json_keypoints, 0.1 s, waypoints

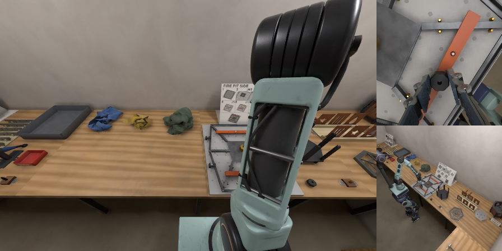R 308 -196 913, 1 0 -100, -74 -67 -1, 34. Base. Camera 2 134 1512, 73 0 -69, 0 -100 0
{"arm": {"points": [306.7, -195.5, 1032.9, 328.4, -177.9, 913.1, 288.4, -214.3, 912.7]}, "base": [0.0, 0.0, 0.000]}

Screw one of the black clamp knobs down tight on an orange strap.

{"arm": {"points": [307.4, -191.9, 1033.2, 316.0, -184.2, 913.3, 300.7, -198.7, 913.1]}, "base": [0.2, 0.5, 0.000]}
